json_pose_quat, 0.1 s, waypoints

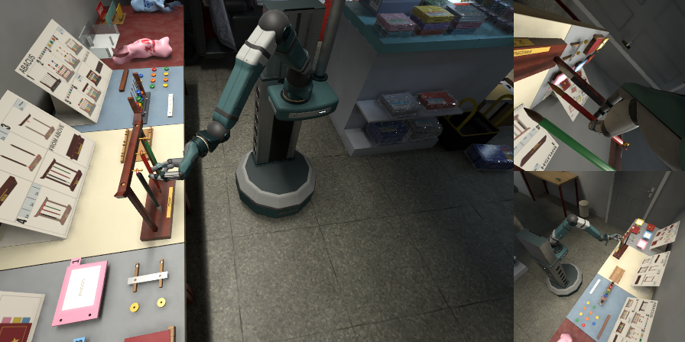R 459 -608 991, -2 -100 1, 100 -2 2, 0, tips 15 38 125, 16 59 126, 6 44 66. Base. Camera 944 -454 1576, -57 19 -80, 26 96 4
{"arm": {"position": [0.459, -0.608, 0.991], "rotation": [0.504, 0.508, 0.487, -0.501], "gripper": 0.000, "thumb": [0.015, 0.038, 0.125], "index": [0.016, 0.059, 0.126], "middle": [0.006, 0.044, 0.066]}, "base": [0.000, 0.000, 0.000]}

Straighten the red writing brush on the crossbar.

{"arm": {"position": [0.460, -0.608, 0.990], "rotation": [0.505, 0.511, 0.486, -0.497], "thumb": [0.016, 0.048, 0.122], "index": [0.018, 0.049, 0.123], "middle": [0.006, 0.044, 0.063]}, "base": [0.001, 0.000, 0.001]}
